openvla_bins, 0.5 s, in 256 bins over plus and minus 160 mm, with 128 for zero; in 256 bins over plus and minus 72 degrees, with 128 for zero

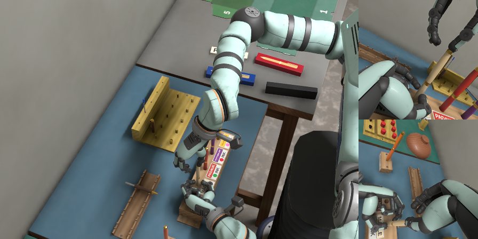R 35 114 1179, 17 56 81, -92 39 -8, 16, tips 13 25 105, 18 54 105, 3 54 106. L 50 161 1258, 7 -62 78, 100 3 -6, 6, tips 15 -26 91, 15 -51 92, 5 -37 54. Base. Camera 1999, 0 -62 -78

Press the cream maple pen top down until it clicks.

127 122 121 128 128 128 51 128 128 128 128 128 128 128 128 128 127 133 119 128 128 128 29 128 128 128 127 128 128 128 129 134 128 128 128
